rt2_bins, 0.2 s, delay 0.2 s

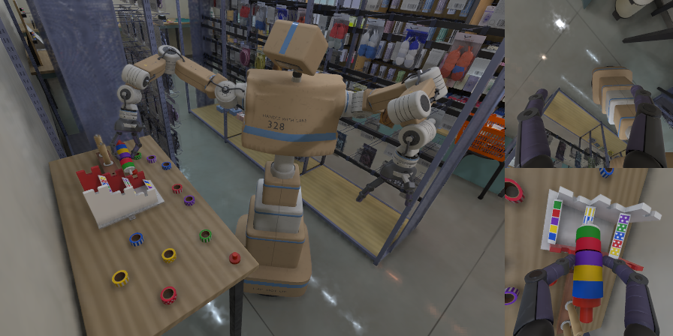R 272 -650 185, 43 -10 -90, 74 -54 41, 37, tips 0 -27 146, 0 27 146. L 453 280 235, 0 0 -100, 0 -100 0, 126, tips 0 75 146, 0 -74 147. Base. Camera 1060 -108 772, -80 -4 -60, -8 100 5

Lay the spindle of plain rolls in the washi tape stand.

0 134 141 114 138 105 135 209 128 128 128 128 128 128 128 128 128 128 128 128 0 128 128 128 128 128 128 128 128 128
